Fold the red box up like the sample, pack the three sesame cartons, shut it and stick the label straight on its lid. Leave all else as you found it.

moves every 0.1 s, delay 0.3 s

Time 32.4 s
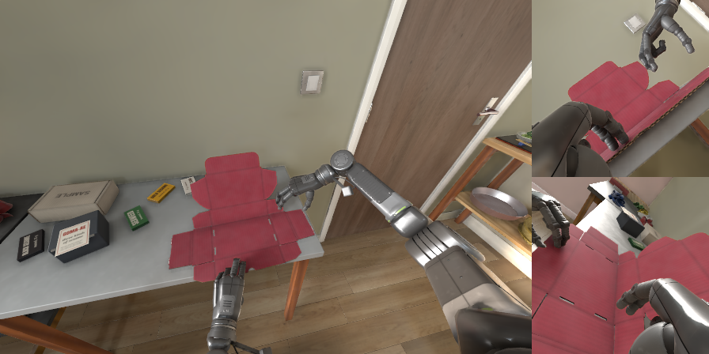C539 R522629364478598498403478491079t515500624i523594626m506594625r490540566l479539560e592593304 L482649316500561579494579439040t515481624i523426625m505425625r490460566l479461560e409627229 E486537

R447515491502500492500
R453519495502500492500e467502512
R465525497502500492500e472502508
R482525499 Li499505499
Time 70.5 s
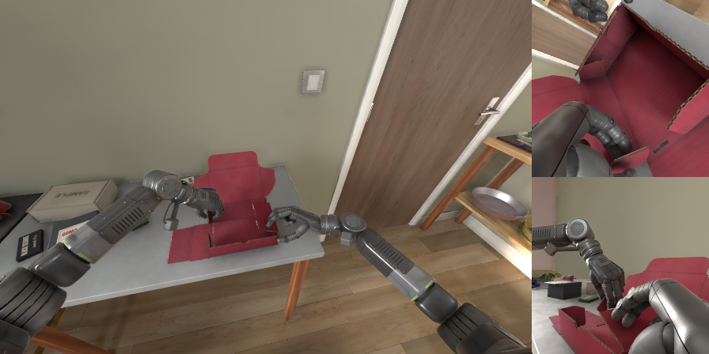C539 R509627338418554480445439558043t515518624i524575626m506576625r490540566l479539560e602616270 L452633358483595527404490474015t515469624i524438625m507439626r490460566l478461560e401590273 E486537

Lt499496500i500505500m500506500
Lt499496500i500505500m500505500
Lt499500500i500505500m500501499
Lt500498500i500502500m500502499
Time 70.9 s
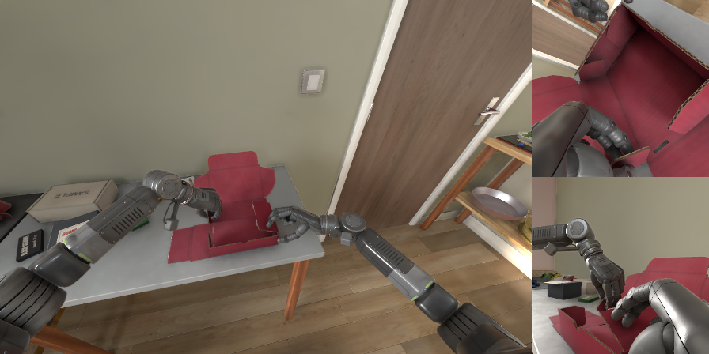C539 R509627338418554480445439558043t515518624i524575626m506576625r490540566l479539560e602616270 L452633358483595527404490474005t516464624i524443625m507446626r490460566l478461560e401590273 E486537

Lt501487495i499504498m499507496r500500498l501500499
Lt503475489i497509495m498513493r500500497l501500497
Lt504468484i496513493m498517490
Rm500498500 Lt504471485r500500497l501500497
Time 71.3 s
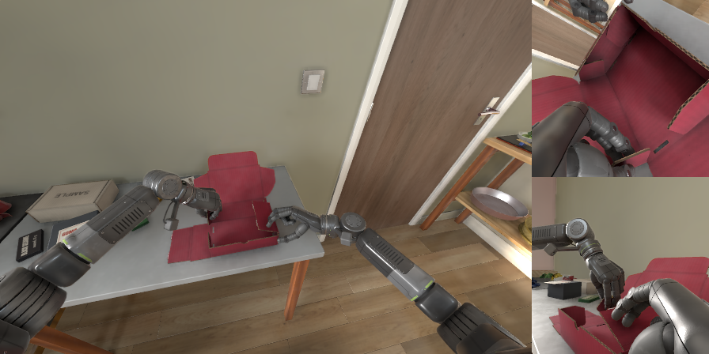C539 R509627338418554480445439558043t515518624i524575626m506576625r490540566l479539560e602616270 L452633358483595527404490474002t515464625i524447625m507447626r490460566l478461560e401590273 E486537

Lt504472486i497515493r500500497l501499497
Lt504473487
Lr500500497l500500498
Lt504473487r500500497l500500498
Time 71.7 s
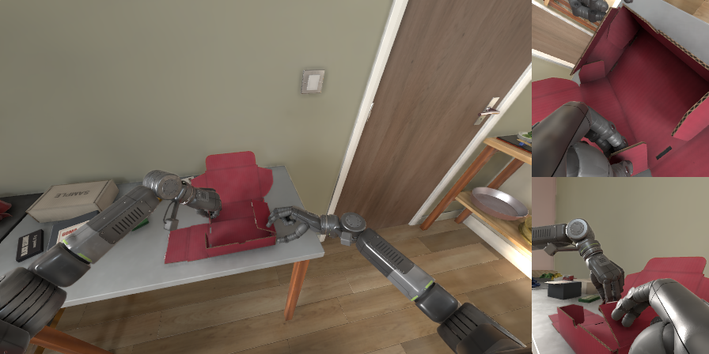C539 R509628338418554480445439558043t515518624i524575626m507576625r490540566l479539560e602616270 L452633358483595527404490474000t515459623i521447625m505448625r490460563l479461556e401590273 E486537

hold
hold
Lt503473487r500499498l500499499
hold
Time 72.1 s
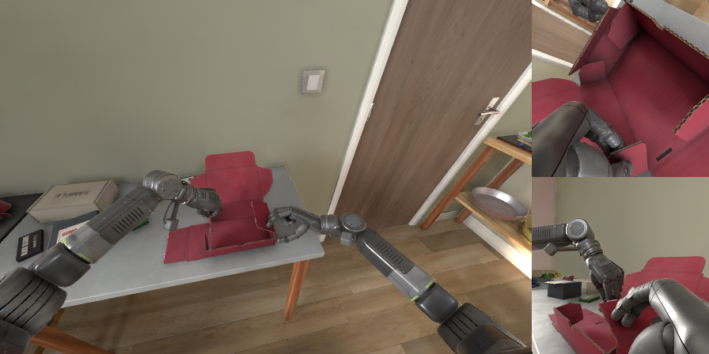C539 R509628338418554480445439558043t515518624i524575626m507576625r490540566l479539560e602616270 L452633358483595527404490474000t514459623i519447625m505448625r490460559l479460553e401590273 E486537

L500500496501500500500
Rm499498501 L501502491502500500500r499499499l500499499
L502505487503500501500
L503505486505500501500
Rm499499500 L503508485508500502500t502473487i501517492m499515491r500498499
L502511485511500502500
